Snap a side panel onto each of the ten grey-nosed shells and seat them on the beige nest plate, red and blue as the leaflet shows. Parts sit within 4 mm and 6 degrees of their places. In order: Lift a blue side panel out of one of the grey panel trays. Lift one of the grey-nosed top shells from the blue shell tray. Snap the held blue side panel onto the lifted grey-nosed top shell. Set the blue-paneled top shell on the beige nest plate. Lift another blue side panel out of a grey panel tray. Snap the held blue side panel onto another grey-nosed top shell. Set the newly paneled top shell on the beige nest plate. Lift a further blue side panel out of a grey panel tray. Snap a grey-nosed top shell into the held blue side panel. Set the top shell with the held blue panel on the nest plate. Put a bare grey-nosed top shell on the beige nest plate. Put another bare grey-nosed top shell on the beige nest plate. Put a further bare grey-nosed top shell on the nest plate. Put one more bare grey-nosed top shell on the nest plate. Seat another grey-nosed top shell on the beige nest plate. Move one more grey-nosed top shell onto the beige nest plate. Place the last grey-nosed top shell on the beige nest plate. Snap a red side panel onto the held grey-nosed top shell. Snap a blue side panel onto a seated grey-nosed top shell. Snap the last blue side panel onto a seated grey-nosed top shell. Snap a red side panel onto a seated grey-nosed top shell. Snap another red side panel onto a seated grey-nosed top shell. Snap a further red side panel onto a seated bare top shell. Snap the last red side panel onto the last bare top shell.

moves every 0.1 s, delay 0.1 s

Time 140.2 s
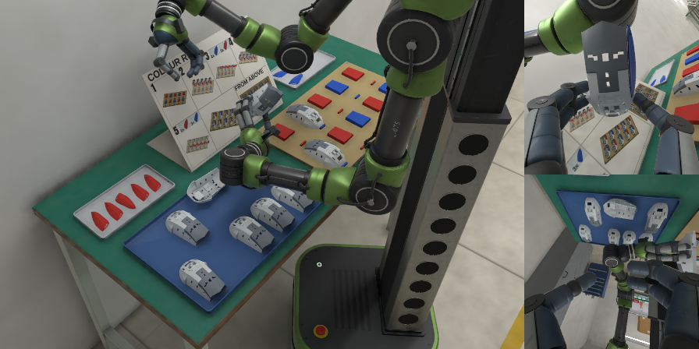C545 R448682516533580450556525579039t500471630i512528631m488527631e512683556 L495721536501477597564575517059t500538645i512463646m488461646e562703448

R471482479512495502500t500506498i500496499m500496499 L513502510495496495500
R484489488507497502500t500507498i500495499m500495499 L524506521489491489500
Rt500501501i500497501m500498501 L536509533483486484500
Rt500500501i500499500m500499500 L547512544477481477500
Rt500498502i500500501m500501501 L555513551473478474500
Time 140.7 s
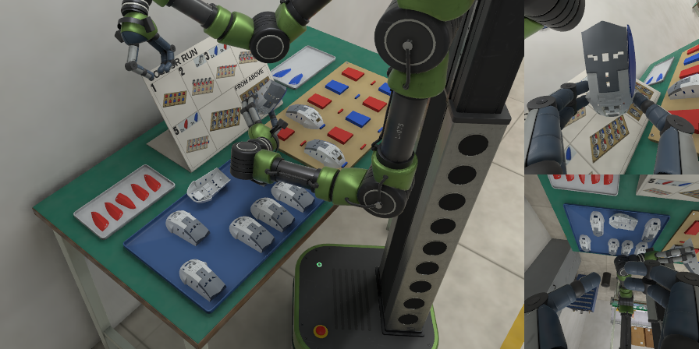C545 R439677509534587463551516585028t500477628i512523630m488522630e503675551 L502723544489490599572568515059t500538645i512463646m488461646e571703443

L559514554471476471500
L560514554470476471500
L559513555471476471500
L559512556471475471500
L560512559471475470500
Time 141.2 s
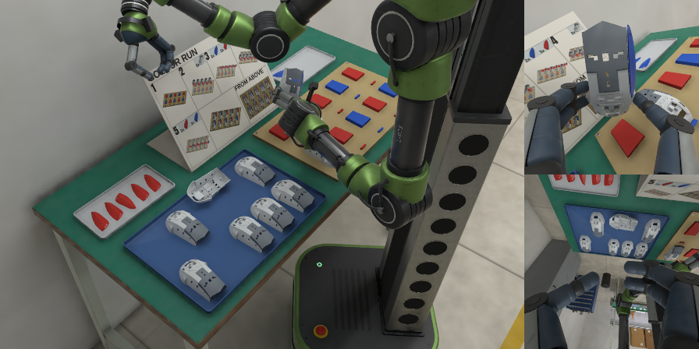C545 R439677509534587464551516585030t500476630i512524631m488523631e503675551 L522731565464536586588543519058t500538645i512463646m488461646e569703440

L561513561470475470500
L561514561469475469500
L561515561469474469500
L561515561468474469500
L560515561469474469500
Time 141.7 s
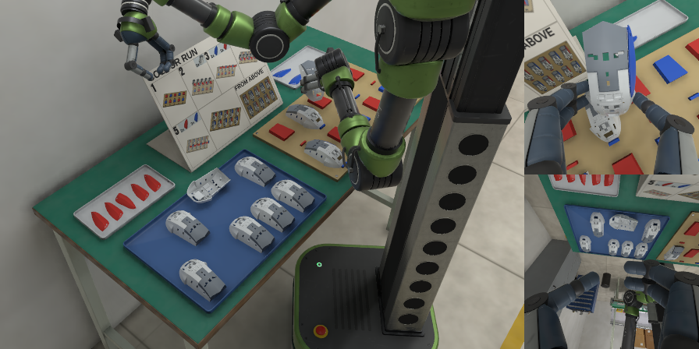C545 R439677509534587463551516585030t500476630i512524631m488523631e503675551 L544738588465579550591516538055t500536645i512464646m488463646e561699473

L557514557470476470500t500490499
L552513552473478472500t500493500i500507499m500505499
L541509540478482477500t500495500i500505499m500504499
L530506529484487483500t500496500m500502500
L518503516491492490500t500497500i500503500m500501500
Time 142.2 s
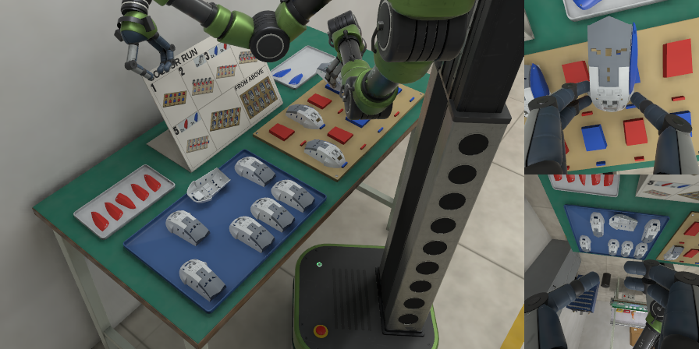C545 R439677509534587463551516585030t500476630i512524631m488523631e503675551 L564744609489599509579503561054t500536646i512464646m488465646e562680509

hold
Lt500498500i500502500m500501500
hold
L501499500500500499500
Lt500497499i500504499
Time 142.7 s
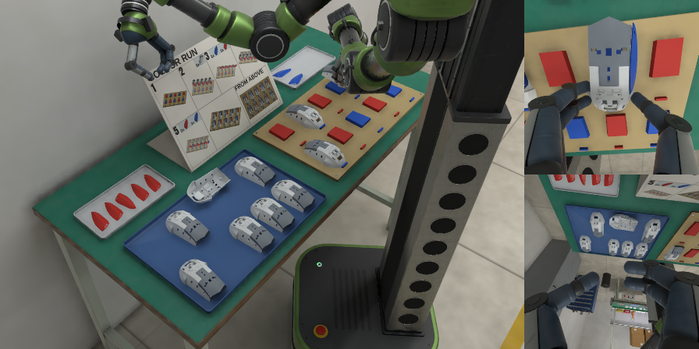C545 R439677509534587463551516585030t500476630i512524631m488523631e503675551 L567745612496600503576502565055t500536646i512464647m488464646e561676513

hold
hold
Lt500496500i500505500m500502500
Lt500495500m500503500
hold
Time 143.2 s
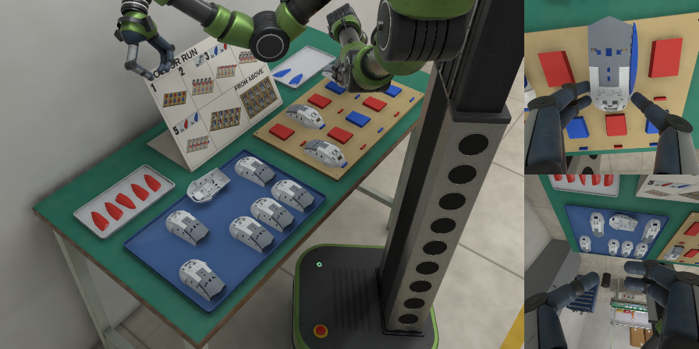C545 R439677509534587463551516585030t500476630i512524631m488523631e503675551 L567745612496600503576501565055t500536645i512464647m488464646e561675514

Li500504499
Lt500497499i500503499m500502500
Lm500501500
Lt500498500i500502500
L501499498t500497500i500504500
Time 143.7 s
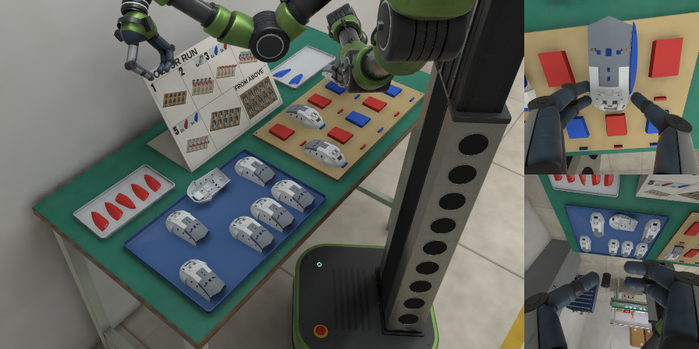C545 R439677509534587463551516585030t500476630i512524631m488523631e503675551 L567745612496600503576501565055t500536645i512464646m488464646e561675514

Lt500496500i500505500m500502500
hold
Li500504500
Lt500497500i500503500m500501500
Lt500503500i500499500
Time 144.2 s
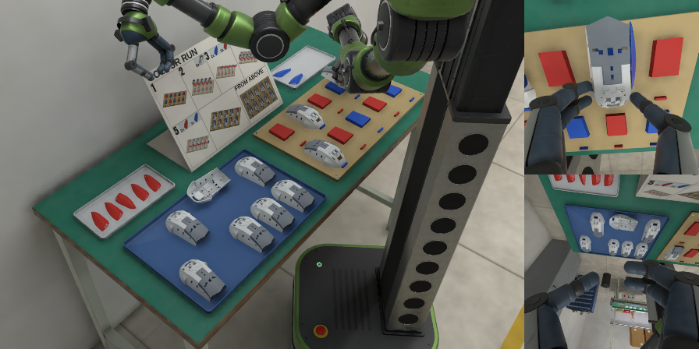C545 R439677509534587463551516585030t500476630i512524631m488523631e503675551 L567745612496600503576501565050t500533645i512467647m488465647e561676513

Li500498500m500499500
Lt500503500
L501498499t500506500i500494500m500495500
L501495499t500511500i500488500m500489500
L499491496501499501500
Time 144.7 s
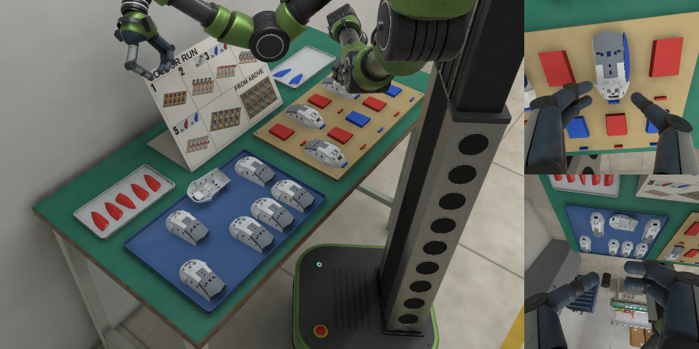C545 R439677509534587463551516585030t500476630i512524631m488523631e503675551 L567745612496600503576501565058t500539646i512463647m488463647e561676513

L493486491501496502500i500493500
L484485481503492504500
L472487467504486507500
L461492454506481510500
L451496443507476512500
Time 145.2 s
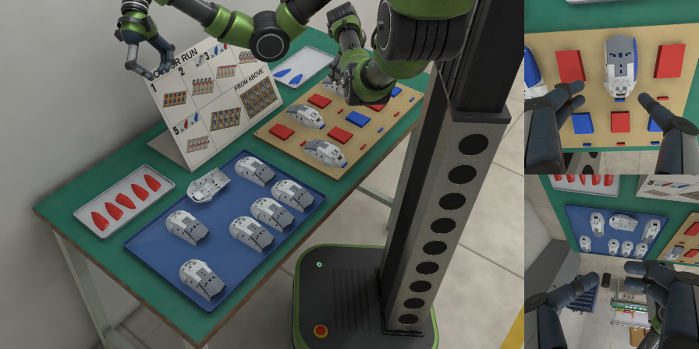C545 R439677509534587463551516585030t500476630i512524631m488523631e503675551 L562740606491599505570502572075t500547646i512454647m488454646e561686501

L444500436508473514500
L441502432509472514500
L439503431509471515500
L439504431509471515500
L439504431509471516500
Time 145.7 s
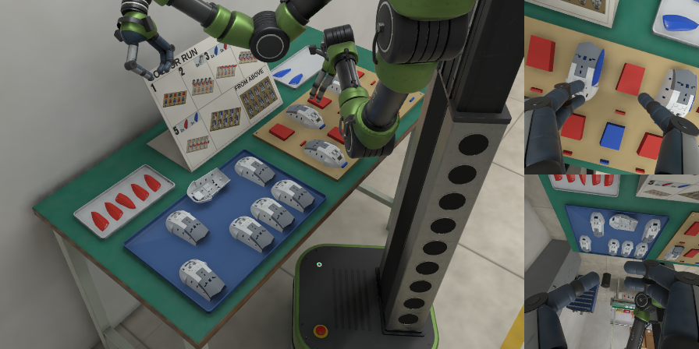C545 R439677509534587463551516585030t500476630i512524631m488523631e503675551 L540741581472595509540503592075t500547645i512454647m488454646e561700472

L439504431509471515500
L441502430509471514500
L444499428509473511500
R502501499 L448496425510475508500
R503504500501499501500 L452492422511478503500
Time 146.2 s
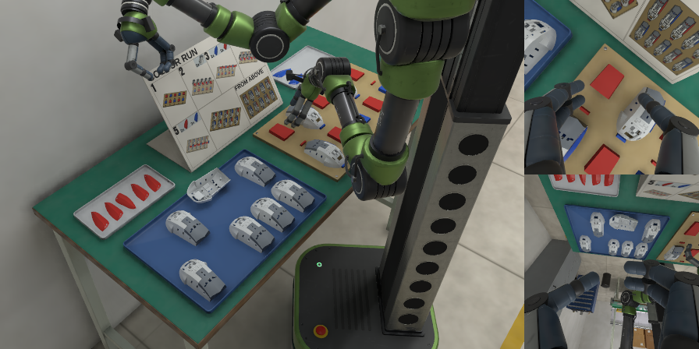C545 R439677509534587463551516585030t500476630i512524631m488523631e503675551 L517741554453588506503495600075t500547645i512454647m488454646e565703448

R506512501502498502500 L456489419511480500500
R511525504504495505500 L458486417512482498500
R518541507506492508500 L460485416512482497500
R524557510509488512500 L461484416512483497500
R529570512511486514500 L461484416512483497500
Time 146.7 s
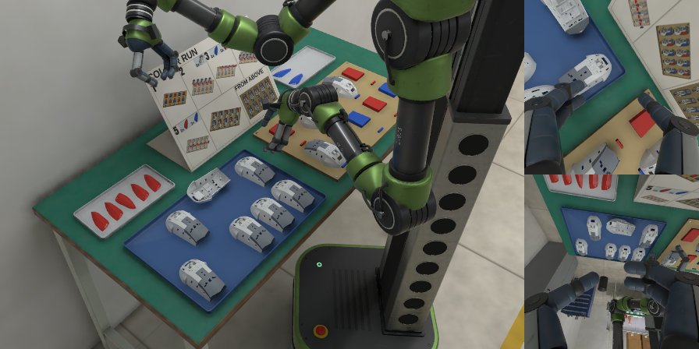C545 R442686510530590469545515588030t500476630i512524631m488523631e510681551 L500737522453588508477480595075t500547645i512454647m488454646e579700428

R532577514512485515500 L461484416513483497500
R534581515512484516500 L461485416513482496500
R534582515512484516500 L461484416513482496500
R534580515512484516500 L460484416512482496500
R532574514511485515500 L460484416512483497500
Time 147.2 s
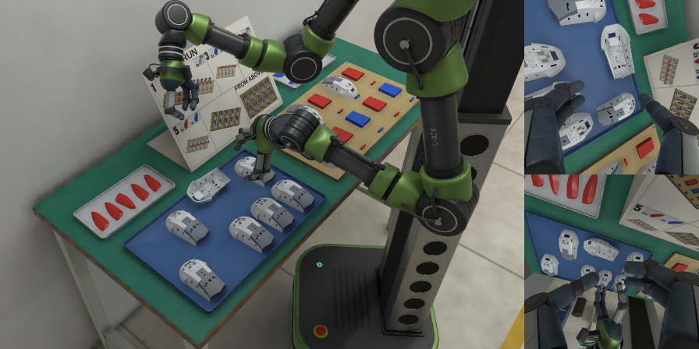C545 R453716516515598488524508597030t500476630i512524631m488523631e531695552 L486731490457589513455466583075t500547645i512454647m488454646e597697435

R527564512510487513500 L460484416512483497500
R521549509507491510500 L460484415513483497500
R514533506505494507500 L460484415513483496500
R508518503 L460485414513483496500
L460485414512483495500
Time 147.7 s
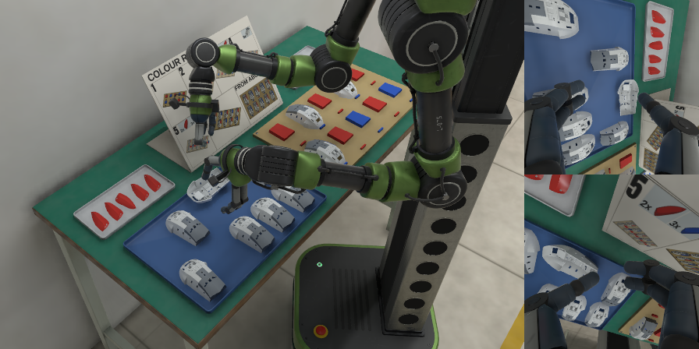C545 R462738521501600500509500600030t500476630i512524631m488523631e546700553 L471725458457588520437456563075t500547645i512454647m488454646e587700452

L460485414512483495500
L462485416512483495500
L465485422511484496500
L470487432509486496500
L477489448507490497500
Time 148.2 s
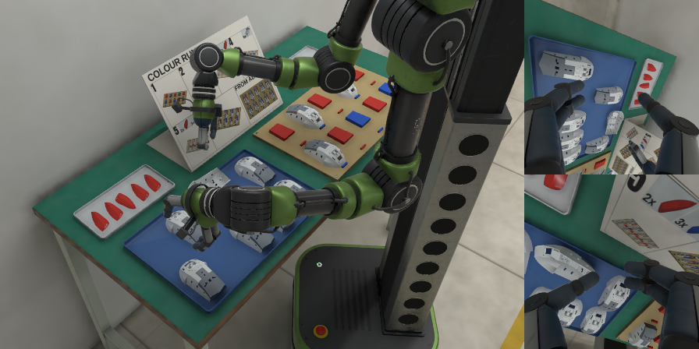C545 R462739521500600500508500600030t500476630i512524631m488523631e547700553 L456720426458587525422451540075t500547645i512454647m488454646e563703446

L485492465505493498500
L492495481
hold
hold
hold
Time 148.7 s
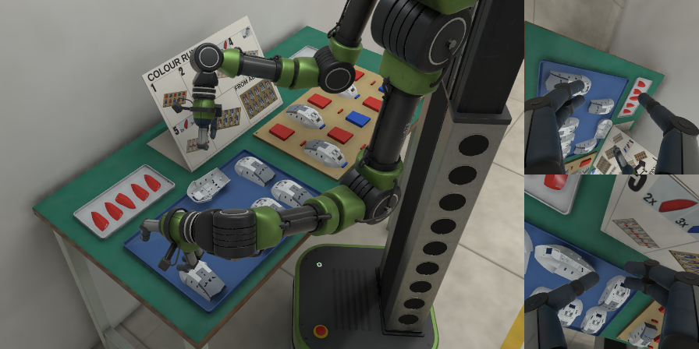C545 R462739521500600500508500600030t500476630i512524631m488523631e547700553 L451718414458586527419451531075t500547645i512454647m488454646e557703441

hold
R501500501
hold
R501500502 L501499502
hold
R501500502
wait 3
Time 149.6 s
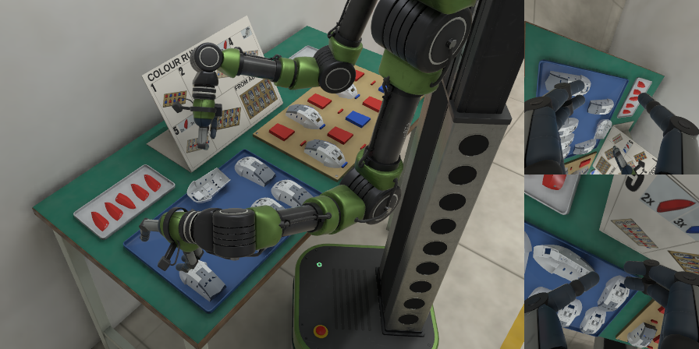C545 R462740521500600500509500600030t500476630i512524631m488523631e547700553 L451717414458587527419451531075t500547645i512454647m488454646e557703441

Rt500498501i500501501m500502501
Rt500489509i500509509m500510509
Rt500472516i500527516m500527516
Rt500461515i500541515m500541515
Rt500462507i500536507m500536507
Ri500521501m500521501
Ri500509499m500509499
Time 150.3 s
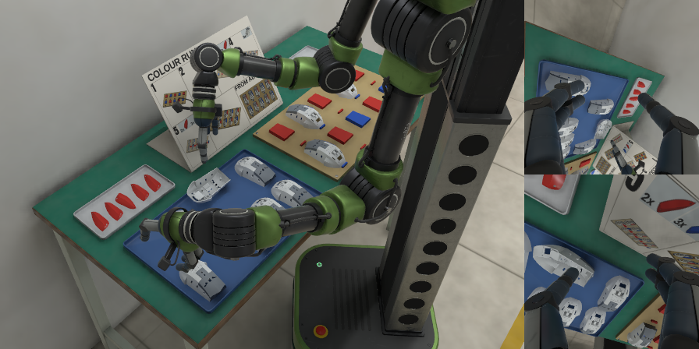C545 R462740521500600500508500600116t500432647i512566648m488566648e547700553 L451717414458587527419451531075t500547645i512454647m488454646e557703441

Rt500496499i500506499m500506499
hold
B499502498
Rt500499500 B498508490
B495518478
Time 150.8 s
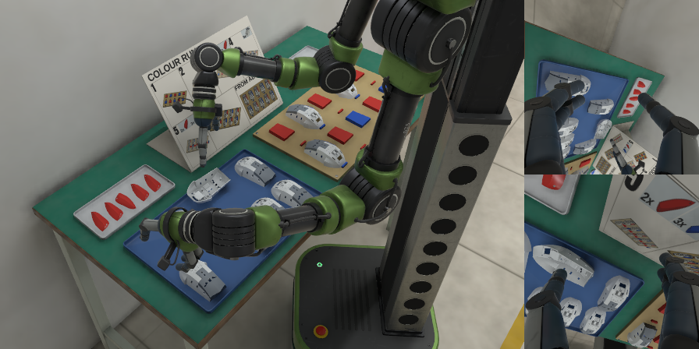C545 R462740522500600500510500600126t500425645i512574647m488574647e548700553 L450717415458587527419451532075t500547645i512454647m488454646e557703440

B492528464
B489538452
B487547442
B485555434
B484559427
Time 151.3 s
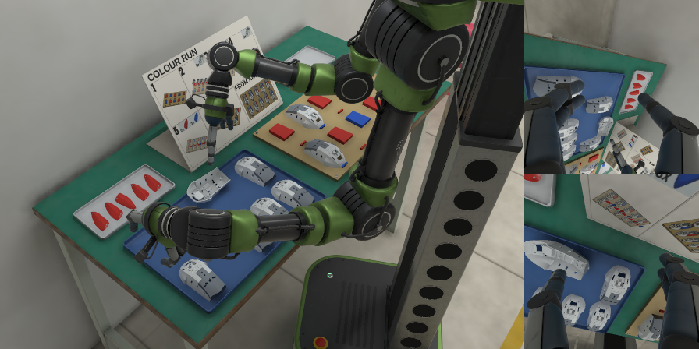C545 R472739523500600500528500596126t500425645i512574647m488574646e562700537 L441717420464587534426451546075t500547645i512454647m488454646e550703426

B484562423
B485562422
B485561424
B485558428
B486553434
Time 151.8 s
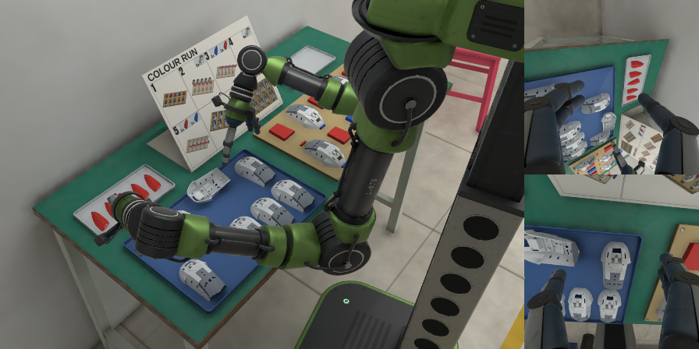C545 R487740520500600500553500585126t500425645i512574647m488574646e577700510 L428718430475587543441451564075t500547645i512454647m488454646e535703406

B488546443
B490538453
B492528465
B495517478
hold
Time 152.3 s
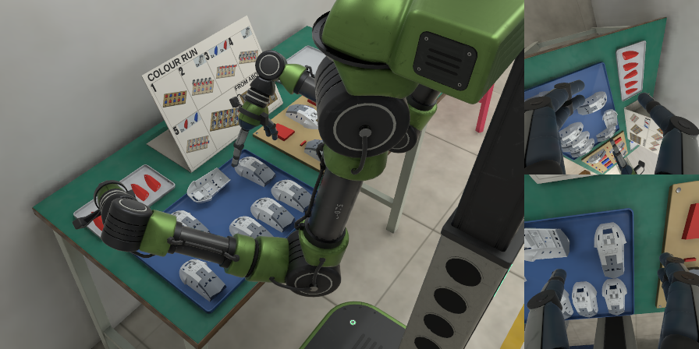C545 R494739517500600501566499575126t500425645i512574647m488574646e582700493 L422718437482587547452451573075t500547645i512454647m488454646e524703397

hold
hold
hold
hold
Rt500501500i500499500m500499500
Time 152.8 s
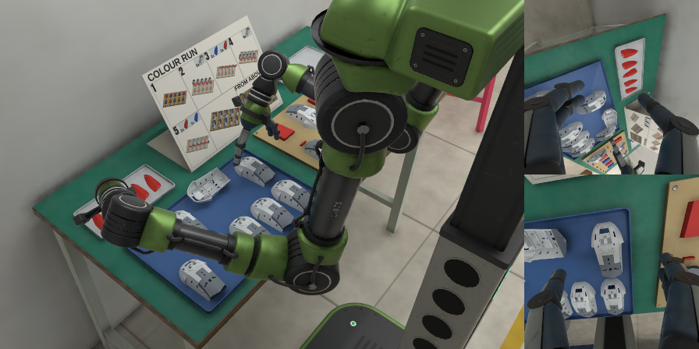C545 R495740518500600500566500575126t500425645i512574647m488574646e582700493 L423717438482587547452451573075t500547645i512454647m488454646e524703397

R500502498t500509500i500491500m500490500
R500505498t500512500i500488500m500488500
R500508497t500511500i500489500m500489500 L502499501
R499510496500499500500t500511500i500490500m500489500
R499510495t500511500i500489500m500489500
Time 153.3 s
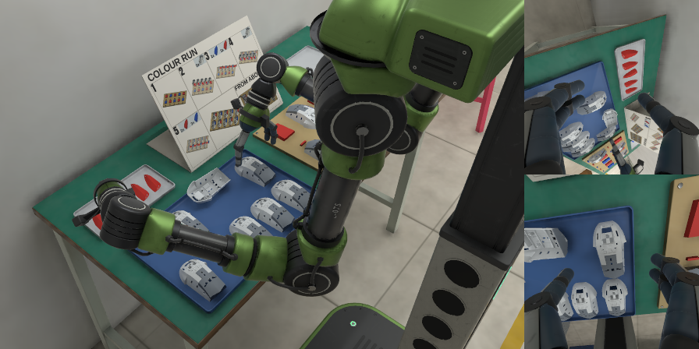C545 R494742517500600500566500575104t500439646i512560647m488559647e582700493 L423717438482587547452451573075t500547645i512454647m488454646e524703397

R499509495t500511500i500489500m500489500
R499506496t500511500i500490500m500489500
Rt500511500i500489500m500489500
Rt500500499i500501500m500500499
Rt500508499i500494499m500494499
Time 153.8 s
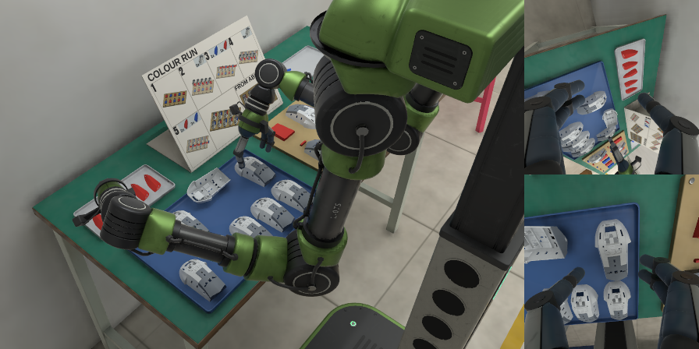C545 R494744516500600501565499576074t500454646i512545647m488544647e583700492 L423717438482587547452451573075t500547645i512454647m488454646e524703397

Rt500503500i500497500m500497500
Rt500505500m500495500 L501499500
Rt500505500i500496500m500496500
Rt500517498i500488499m500488499
Rt500504500i500497500m500497500
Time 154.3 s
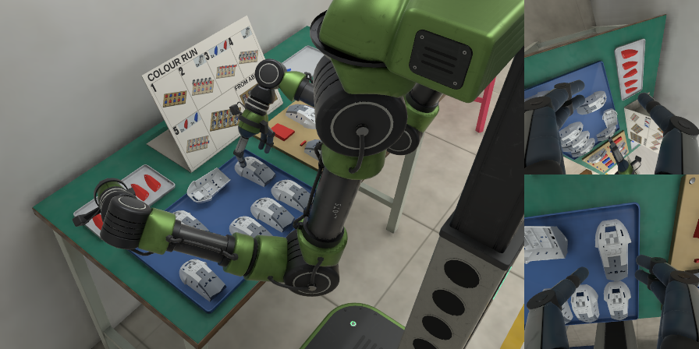C545 R494744515500600500565499576059t500463645i512539647m488538646e583700492 L423717438482587547452451573075t500547645i512454647m488454646e524703397

Rt500496500i500501500m500502500
hold
hold
R502506501i500501500
R503513501
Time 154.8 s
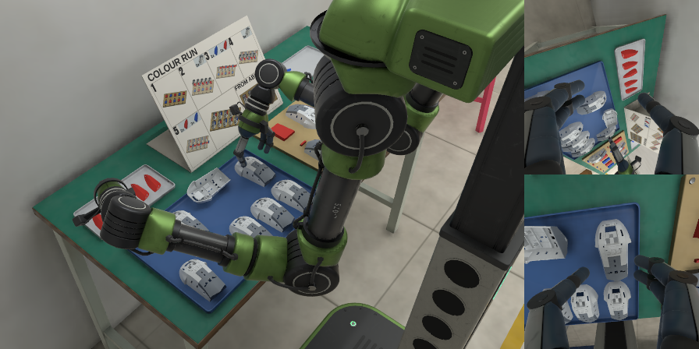C545 R494744516500600501565499576063t500459645i512540647m488539646e583700492 L423717438482587547452451573075t500547645i512454647m488454646e524703397

R505523502
R505529502
R504531502
R503529501
R502522500
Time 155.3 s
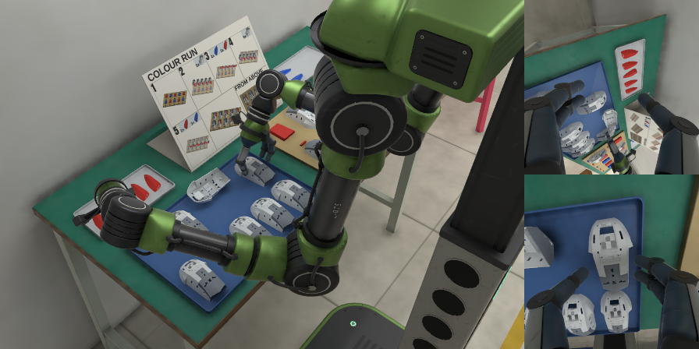C545 R495755516501600500565499576064t500459645i512540647m488540646e584701492 L423717438482587547452451573075t500547645i512454647m488454646e524703397

R502515500
hold
R501503500
hold
hold
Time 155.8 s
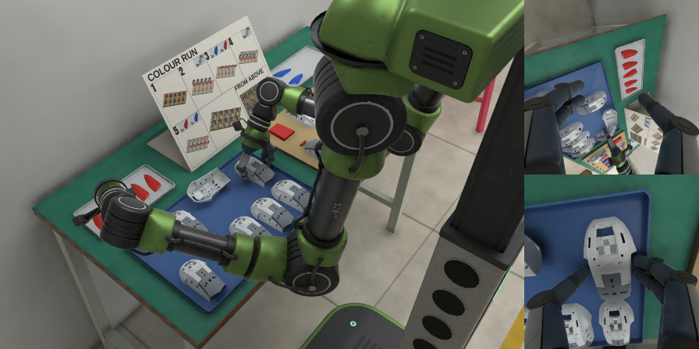C545 R495759516500600501565499576063t500459645i512539647m488540646e584701492 L423717438482587547452451573075t500547645i512454647m488454646e524703397

hold
Rt500505500i500495500m500495500
hold
Rt500505500i500495500
Rt500505500i500495500m500495500
Ri500497500m500497500
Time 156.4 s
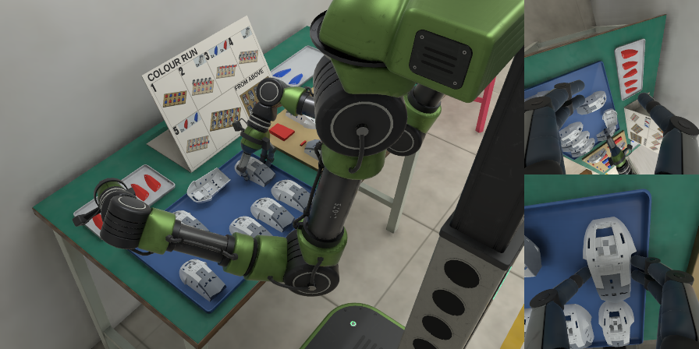C545 R495759516500600500565499576052t500464645i512534647m488534646e584701492 L423717438482587547452451573075t500547645i512454647m488454646e524703397

Rt500515497i500488498m500489499
Rt500526492i500479495m500481496
Rt500527491i500478494m500479495
Rt500525493
Rt500520495i500481495m500483496
R501499500t500518496i500484497m500485497
R501496500t500516497m500486498
R501490500t500515497i500485497m500487498
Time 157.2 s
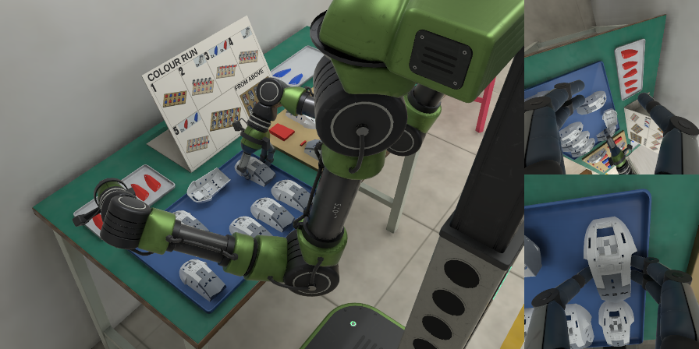C545 R495759516500600501565499576048t500467645i512533647m488533646e584701492 L423717438482587547452451573075t500547645i512454647m488454646e524703397

R501480500t500514497i500486497m500488498
R501470500i500487497
R501463500t500513498m500489498
R501464500i500488498
R501471500m500490498
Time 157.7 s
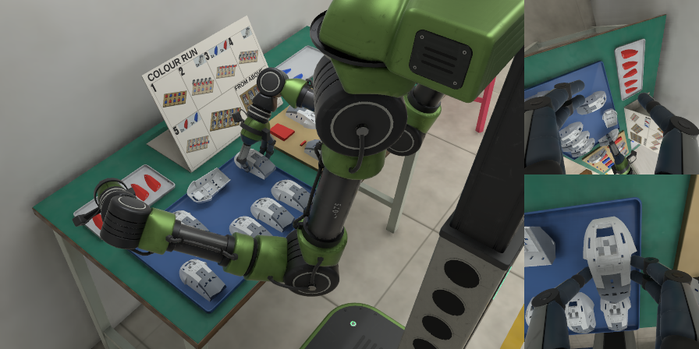C545 R495748516500600501565499576049t500466645i512533647m488532647e584701492 L423717438482587547452451573075t500547645i512454647m488454646e524703397

R501480500
Ri500489498
Rt500512498
Rm500491498
hold
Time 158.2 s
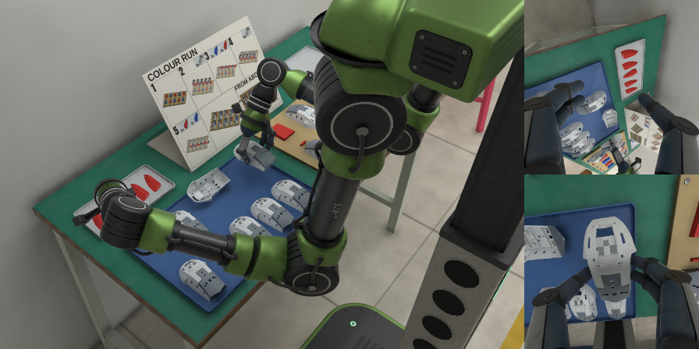C545 R495743516500600500565499576049t500466645i512533647m488532646e583700492 L423717438482587547452451573075t500547645i512454647m488454646e524703397

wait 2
R506498503503496501500
R511497509506491501500
R522494518513482501500
R532492527519474501500
R543490535526465501500
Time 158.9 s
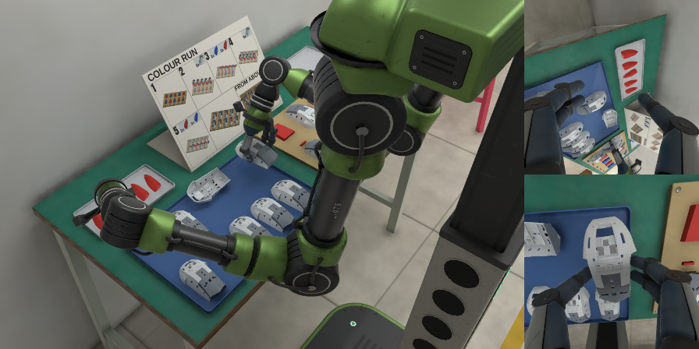C545 R498742520499600508556494582049t500466645i512533647m488532646e586701492 L423718438482587547452451573075t500547645i512454647m488454646e524703397

R550489542530459502500
R554489545532456501500
R556488547533454501500
R556488547534454501500
R557488547534453501500
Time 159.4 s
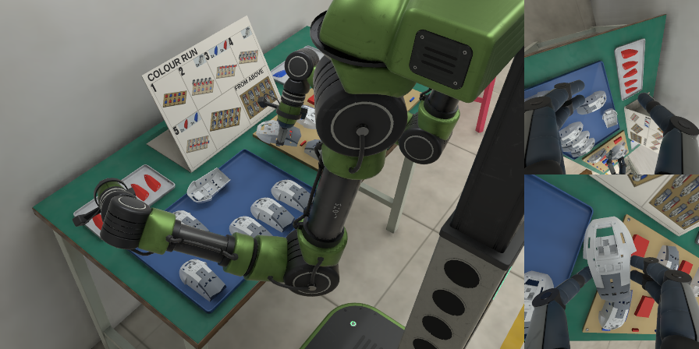C545 R516738538480589542508459591049t500466645i512533647m488532646e601703484 L423717438482587547452451573075t500547645i512454647m488454646e524703397

R556489546533453500500
R555491544531453498500
R550494536526452494500
R545499526520451489500
R537503515513450481500
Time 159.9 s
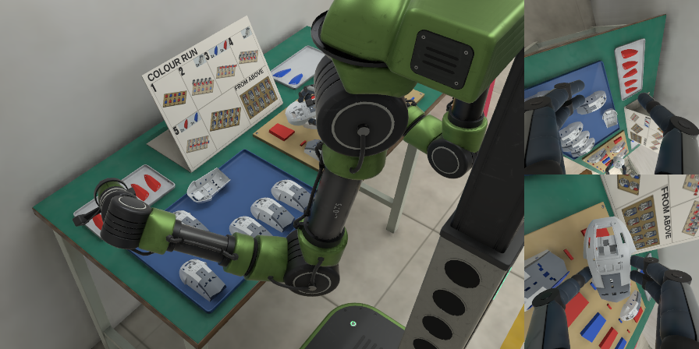C545 R535734555448569550459428556049t500466645i512533647m488532646e611702473 L423717438482586547452451573075t500547645i512454647m488454646e524703397

R531507507508450475500
R527510501504450470500
R525511498503451468500
R524512496502451467500
R523512495502451467500
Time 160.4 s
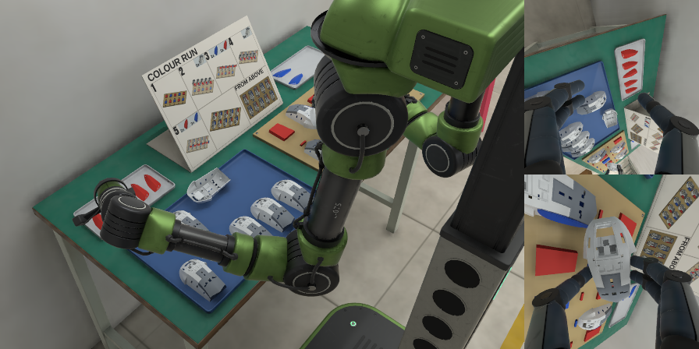C545 R547738557449583522415447505049t500466645i512533647m488532646e607703477 L423717438482587547452451573075t500547645i512454647m488454646e524703397

R522512494502451467500
R521512494501451467500
R520511494501454469500
R518510495501458472500
R515508496501467478500
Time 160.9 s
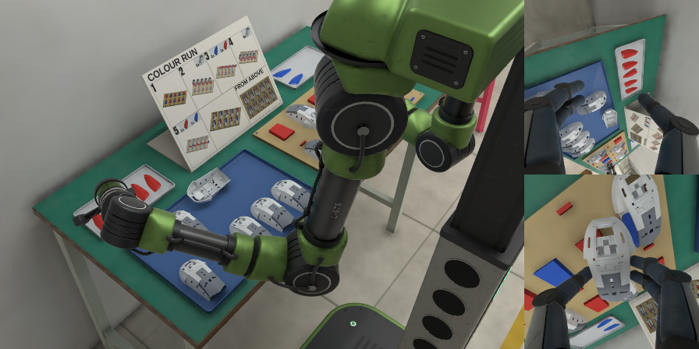C545 R555743555482598501417485446049t500466645i512533647m488532646e605703480 L423717438482587547452451573075t500547645i512454647m488454646e524703397

R511506496501476484500t500511498i500490498
R507503498501486490500
hold
hold
hold
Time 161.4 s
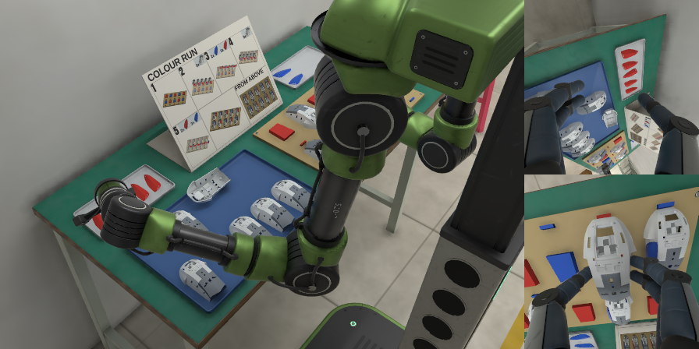C545 R559745554501600500433500426049t500466645i512533647m488532646e606703480 L423717438482587547452451573075t500547645i512454647m488454646e524703397

hold
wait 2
R501502499500500501500
R500506499
R500512500500499501500
R500518500500499501500
